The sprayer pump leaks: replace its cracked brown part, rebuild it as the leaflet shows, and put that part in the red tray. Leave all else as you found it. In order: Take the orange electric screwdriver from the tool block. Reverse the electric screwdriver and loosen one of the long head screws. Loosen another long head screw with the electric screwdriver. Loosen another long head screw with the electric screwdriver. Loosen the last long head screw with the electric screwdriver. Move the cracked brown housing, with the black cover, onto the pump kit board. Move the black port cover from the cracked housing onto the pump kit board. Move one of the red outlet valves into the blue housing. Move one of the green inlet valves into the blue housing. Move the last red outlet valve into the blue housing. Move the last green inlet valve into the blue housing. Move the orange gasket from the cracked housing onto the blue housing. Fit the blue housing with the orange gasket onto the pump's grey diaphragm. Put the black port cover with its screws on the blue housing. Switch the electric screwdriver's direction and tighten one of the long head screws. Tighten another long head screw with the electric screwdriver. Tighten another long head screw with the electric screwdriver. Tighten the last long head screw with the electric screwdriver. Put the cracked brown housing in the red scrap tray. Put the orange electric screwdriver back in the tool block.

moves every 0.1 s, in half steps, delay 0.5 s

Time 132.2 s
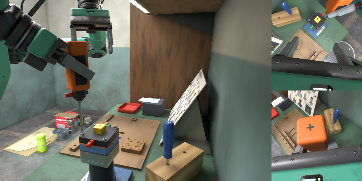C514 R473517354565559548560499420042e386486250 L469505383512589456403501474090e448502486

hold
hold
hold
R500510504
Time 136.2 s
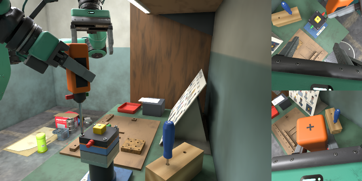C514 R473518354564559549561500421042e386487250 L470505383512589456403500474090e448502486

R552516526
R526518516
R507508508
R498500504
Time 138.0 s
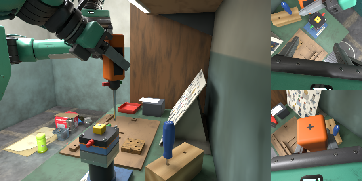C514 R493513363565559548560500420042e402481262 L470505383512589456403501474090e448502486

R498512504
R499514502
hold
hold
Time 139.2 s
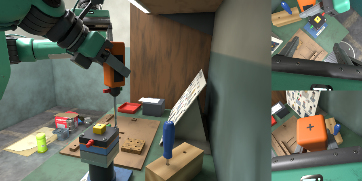C514 R493517364565559549560500420042e403484262 L470505383512589456403501474090e448502486

R499512502
hold
R499514502
hold
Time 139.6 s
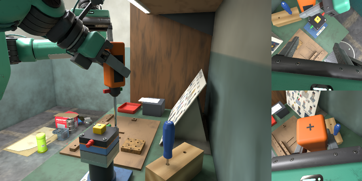C514 R493517364565559549560500420042e403484262 L470505383512589456403501474090e448502486

hold
R499512502
hold
hold
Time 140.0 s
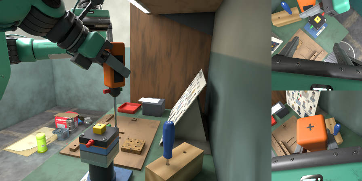C514 R493517364565559549560500420042e403484262 L470505383512589456403501474090e448502486

R499512502
R499514502
hold
hold
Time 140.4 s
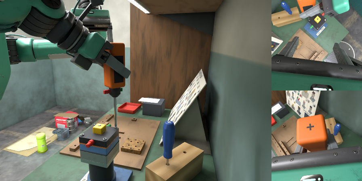C514 R493517364565559549560500420042e403484262 L470505383512589456403501474090e448502486

R499512502
hold
R499512502
hold
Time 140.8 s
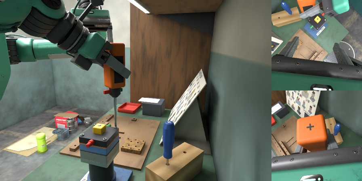C514 R493517364565559549560500420042e403484262 L470505383512589456403501474090e448502486

R499512502
hold
R499514502
hold
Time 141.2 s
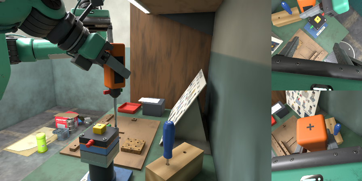C514 R493518364565559549560500420042e403484262 L470505383512589456403501474090e448502486

R499512502
hold
hold
R499512502
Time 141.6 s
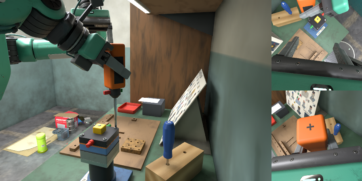C514 R493518364565559549560500420042e403484262 L470505383512589456403501474090e448502486

hold
hold
hold
R500494500 L494516508499498502500
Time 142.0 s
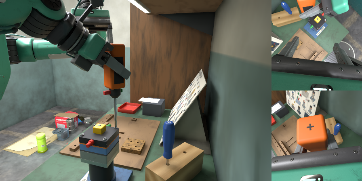C514 R493518364564559549561500420042e403484262 L470505383512589456403501474090e448502486

R500474500 L493538515499496502500e495520520
R492446498 L497558521504486502500e494522523
R478416495 L501570527507476503500
R444424479 L507576527507470503500
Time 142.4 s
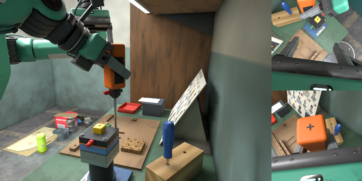C514 R493518364564559550562500421042e403484262 L470505383512589456403501474090e448502486

R424464463 L521582525507466503500
R424484445 L537584521509466504500
R428494436e423516452 L541582521510466507500
R432500432 L539580520512466508500
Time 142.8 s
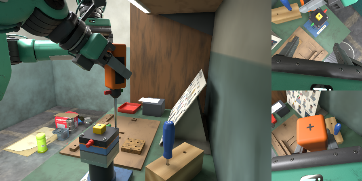C514 R494515364564559549561501421042e402483262 L470513385513590458405500469090e447505490

R433502430 L535578520512468508500
R438504430 L535574520511468509500
R446508436 L534574522512468512500
R462508449 L534572522511470514500e505520476
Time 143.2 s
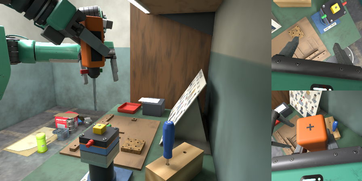C514 R479504356565559548560500420042e390481254 L475531390520593467415499447090e446512493

R476506467 L533572519511470514500e504516477
R487504485 L533570519511470514500
L530570520510470516500
L529568518509470515500
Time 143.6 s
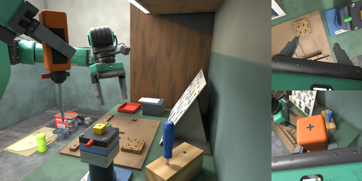C514 R466504341565559548560500420042e371488244 L484548394519596481431499428090e446518491

L527562517507472514500
R497496501 L521546512504478511500
L514532508502486505500
L506514505501492503500
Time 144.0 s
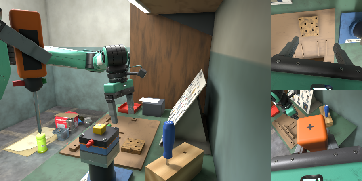C514 R460506332565559548560500420042e361493240 L491564398511599493450500414090e447522486

hold
hold
L497498503
hold
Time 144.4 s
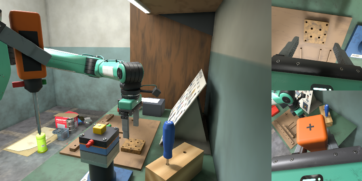C514 R460506332565559548560500420042e361493240 L498578401501600499468500405090e447528480

hold
hold
R498496505
hold
